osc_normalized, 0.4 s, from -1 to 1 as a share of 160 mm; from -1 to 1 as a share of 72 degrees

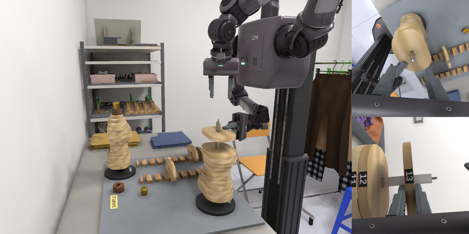R 284 97 311, 90 44 0, 0 0 100, 15. L 349 163 468, -13 -20 -97, 84 -55 0, 49. Base. Camera 736 898 580, -28 -93 -23, -96 29 0

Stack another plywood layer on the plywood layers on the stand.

[0.000, -0.001, -0.169, 0.000, 0.006, 0.000, 0.55, 0.000, 0.000, 0.000, 0.000, 0.000, 0.000, 0.11, 0.000, 0.000, 0.000]
